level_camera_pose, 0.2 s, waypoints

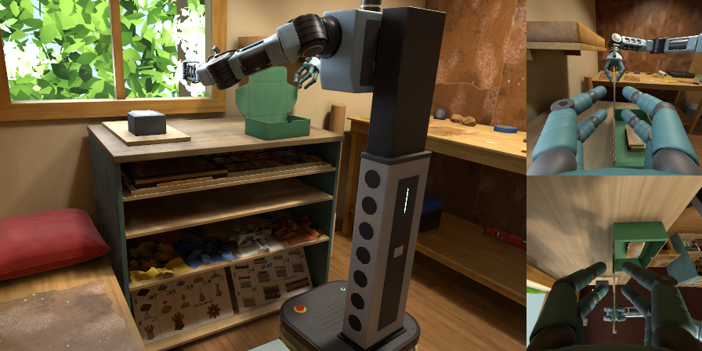R 178 122 1839, -52 77 -38, 58 -1 -81, 19, tips 19 -18 131, 19 18 131, -19 18 131, -19 -18 131. L -88 68 1651, 81 0 58, 58 -2 -81, 20, tips 19 18 131, 19 -18 131, -19 -18 131, -19 18 131. Base. Camera 1180, 1 29 96, 100 -4 0
R544530710448577462558499419019t500500500i500500500m500500500r500500500 L478517663581500558558498419020t500500500i500500500m500500500r500500500 B500500500

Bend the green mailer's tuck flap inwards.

R542534708449577461558498419012t500504499i500493498m500493498r500506498 L481517665581500558558498419012t500495498i500507498m500506498r500494498
